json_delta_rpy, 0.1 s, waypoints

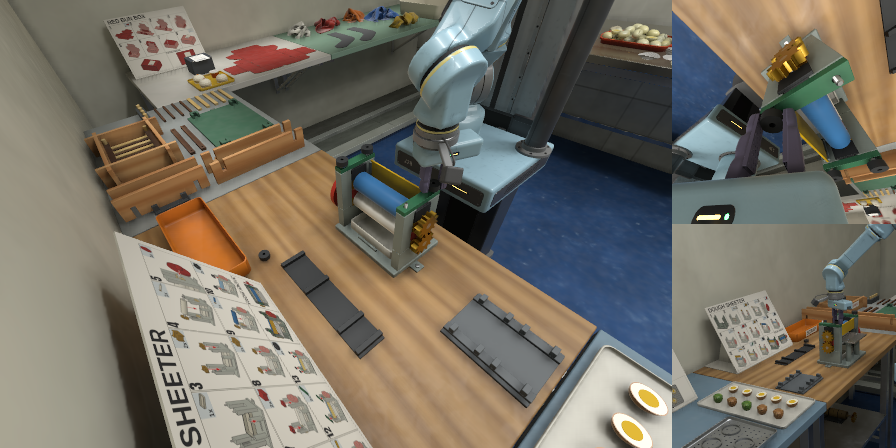R 431 194 196, -1 1 -100, 91 -41 -1, 23. Base. Camera 815 449 539, -41 -58 -70, -78 62 -6

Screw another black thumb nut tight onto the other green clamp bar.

{"arm": {"position": {"x": -3.2, "y": -3.8, "z": 0.0}, "rotation": {"roll": -0.1, "pitch": 0.5, "yaw": -27.0}, "grip": 0.00}, "base": {"forward": 0.0, "left": 0.6, "turn_left": 0.0}}
